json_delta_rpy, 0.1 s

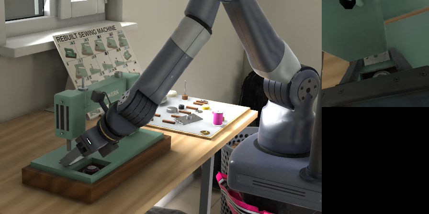R 471 372 72, 74 -1 -68, -1 -100 0, 67. Base. Camera -222 1313 558, 43 -85 -29, -89 -46 4

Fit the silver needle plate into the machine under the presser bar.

{"arm": {"position": {"x": -1.7, "y": -0.3, "z": 1.3}, "grip": 0.65}}
